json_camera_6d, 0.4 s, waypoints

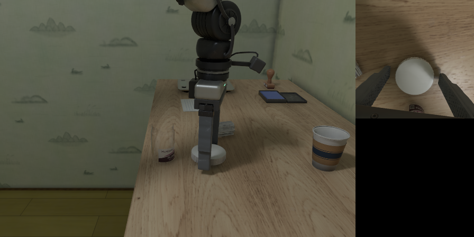R 67 72 652, -1 93 36, -25 35 -90, 99. Camera 329, 1 -93 -37
{"arm": {"position": [0.067, 0.072, 0.652], "rotation": [0.967, 0.101, -0.232, -0.253, 0.349, -0.902], "gripper": 0.099}}

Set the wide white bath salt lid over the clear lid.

{"arm": {"position": [0.068, 0.062, 0.648], "rotation": [0.967, 0.101, -0.233, -0.253, 0.350, -0.902], "gripper": 0.102}}
